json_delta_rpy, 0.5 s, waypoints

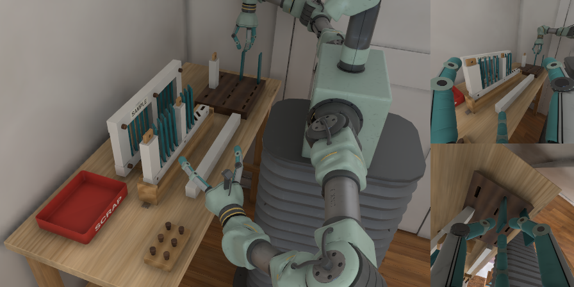R 410 -615 153, 2 15 -99, -100 10 0, 28, tips 0 -22 147, 19 11 147, -19 11 146. L 321 234 197, 56 -83 6, -74 -46 50, 142, tips 0 82 147, 71 -41 147, -71 -41 147. Base. Camera 124 945 847, 20 -76 -61, -96 -27 2

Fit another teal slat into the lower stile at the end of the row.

{"right": {"position": {"x": 0.1, "y": 1.0, "z": -25.1}, "rotation": {"roll": -0.1, "pitch": -0.2, "yaw": 0.8}, "grip": 0.10, "thumb": {"thumb_x": 0.0, "thumb_y": 7.8, "thumb_z": -0.5}, "index": {"index_x": -7.1, "index_y": -4.3, "index_z": -0.9}, "middle": {"middle_x": 7.0, "middle_y": -3.9, "middle_z": -0.9}}, "left": {"position": {"x": -0.2, "y": 0.4, "z": 0.0}, "rotation": {"roll": 0.2, "pitch": 0.5, "yaw": 0.4}}, "base": {"forward": 0.5, "left": 1.0, "turn_left": 0.0}}
